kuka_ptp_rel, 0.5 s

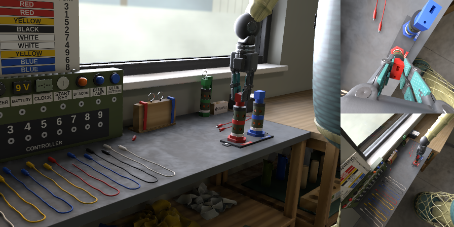R joints 141 44 -2 125 -82 -32 138, 534 -427 172, 0 -1 -100, -100 1 0, 23. Torso joints 845. Base. Camera 5 784 423, 54 -80 -24, -82 -57 5

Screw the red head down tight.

PTP_REL {A1 0.04, A2 -0.01, A3 -0.12, A4 0.07, A5 -0.06, A6 0.04, A7 0.14}
GRIP(60.6)
